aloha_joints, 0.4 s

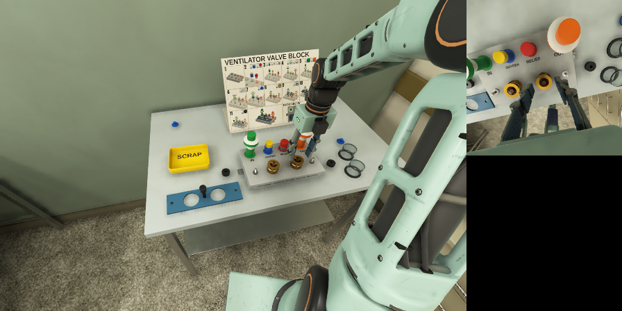R joints 20 22 20 108 -10 51 -15, 483 -23 100, 0 0 -100, 35 -94 0, 54. Torso joints 327. Base. Camera -2 145 610, 65 8 -75, 13 -99 0
[0.341, 0.389, 0.354, 1.887, -0.170, 0.897, -0.258, 0.39, 0.327, 0.000, 0.000, 0.000]

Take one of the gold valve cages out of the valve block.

[0.341, 0.396, 0.353, 1.893, -0.171, 0.885, -0.259, 0.39, 0.327, 0.000, 0.000, 0.000]
